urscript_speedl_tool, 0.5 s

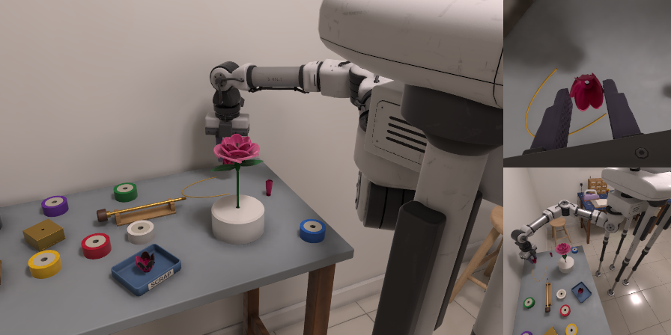R -59 516 1052, 1 100 0, 99 -1 -11, 32. Base. Camera 588, 0 46 89, 100 -1 0

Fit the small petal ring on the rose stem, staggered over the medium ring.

speedl(in_tool([-0.070, 0.020, -0.089, 0.00, 0.00, -0.30]), a=5)
rq_move(181)
set_base([0.000, 0.000, 0.000])
